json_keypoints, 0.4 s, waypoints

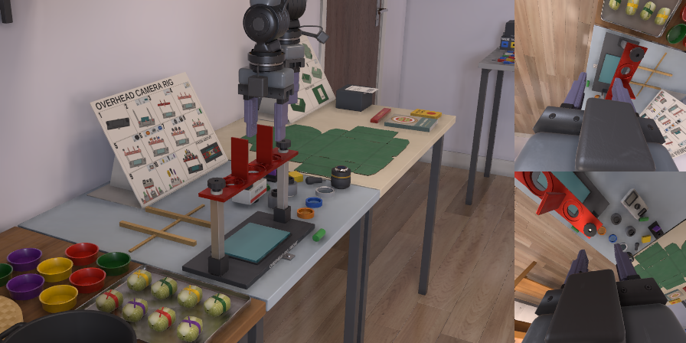R 342 -304 1098, -1 0 -100, 57 -82 0, 50. L 341 -13 1100, 0 0 -100, 96 -27 0, 50. Base. Camera 148 1190 1480, 16 -92 -35, -99 -17 0
{"right": {"points": [342.7, -303.5, 1218.0, 321.9, -275.0, 1098.0, 362.0, -332.8, 1098.0]}, "left": {"points": [340.7, -13.8, 1219.6, 374.3, -22.8, 1099.5, 307.2, -3.7, 1099.6]}, "base": [0.0, 0.0, 0.000]}

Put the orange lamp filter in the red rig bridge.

{"right": {"points": [306.8, -337.5, 1143.1, 278.4, -298.1, 1024.8, 342.0, -359.5, 1022.2]}, "left": {"points": [347.6, -21.2, 1217.6, 378.9, -4.2, 1097.9, 309.7, -12.2, 1098.9]}, "base": [0.4, 0.6, -0.001]}
